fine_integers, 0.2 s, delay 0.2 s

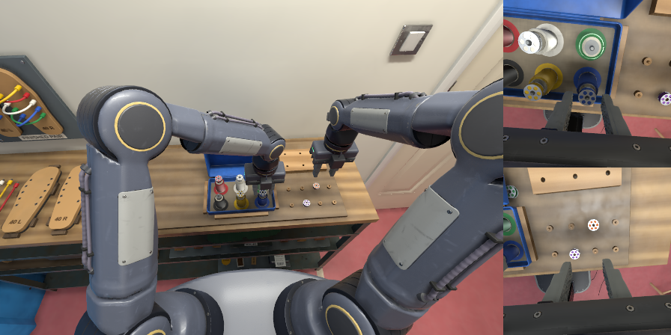R 421 -252 164, 0 0 -100, 0 -100 0, 40. L 408 -68 100, 0 0 -100, 0 -100 0, 37. Base. Head -4 53. Camera 47 -6 716, 59 -4 -80, -7 -100 0
42082,-25217,16431,31402,-47,-29,4003,40793,-6810,9954,-31392,-68,45,3730,0,0,0,-706,9319

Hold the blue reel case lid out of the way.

42060,-25221,16441,31394,-48,-4,4003,44779,-4577,16732,-31391,-62,38,6630,-16,-23,0,-684,9305
